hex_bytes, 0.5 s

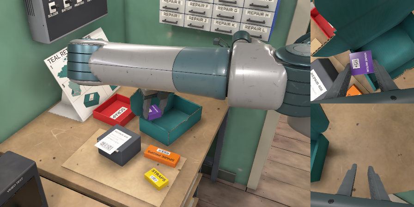R 266 691 1192, -32 91 27, 65 0 76, 30. L 3 676 938, -12 96 25, 90 0 44, 54. Base. Camera 794, 1 56 83, 100 -2 0

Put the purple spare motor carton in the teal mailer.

7FE8047FF800800800C4CA33D078CF8ED7F44B5A9F800800800
